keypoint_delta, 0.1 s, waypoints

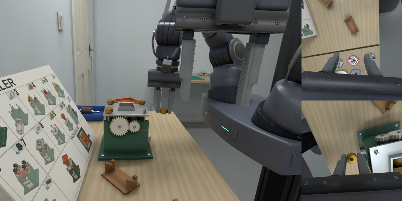R 52 189 586, 0 100 0, -100 0 1, 25. L 82 53 237, 0 100 0, 99 0 -12, 60. Base. Camera 345, 2 27 96, 100 -6 0

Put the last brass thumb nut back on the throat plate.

R493491500487499507514499492 B500501500
